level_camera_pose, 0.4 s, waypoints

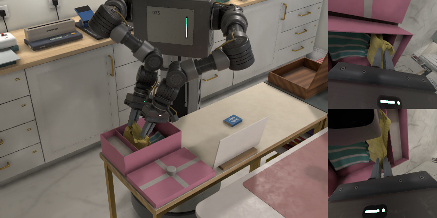R -139 927 1352, -31 88 -38, -71 -47 -52, 8. L -85 928 1277, -45 87 -18, -71 -47 -52, 7. Base. Camera 1053, 0 54 84, 100 1 0
R465732588469588462429453448008 L479732569455587482429453448007 B500500500

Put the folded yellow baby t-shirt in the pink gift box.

R474738594469587462429453448006 L488738576455587482429453448006
